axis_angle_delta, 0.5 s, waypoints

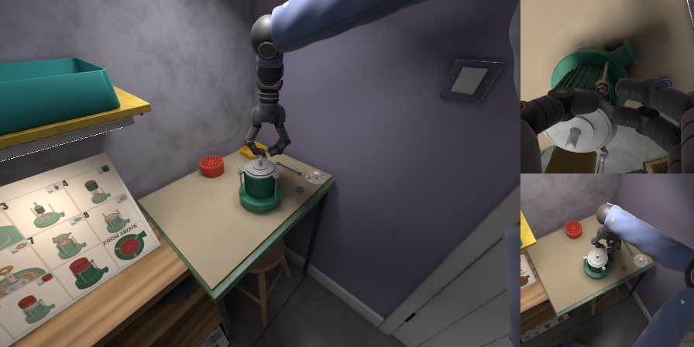R 743 -129 167, -10 4 -99, 10 -99 -5, 12, tips 0 -18 158, 15 17 160, -15 15 160. Base. Head -8 36. Camera 143 -18 534, 79 -12 -60, -15 -99 0

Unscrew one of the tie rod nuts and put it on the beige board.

position: 0.2 0.1 0.6; rotation: -0.10 0.04 -0.99 57.8; thumb: 0.0 0.1 0.0; index: 0.0 0.0 -0.1; middle: 0.0 0.1 0.0
base: 0.0 0.0 0.0
head: 0.1 0.0
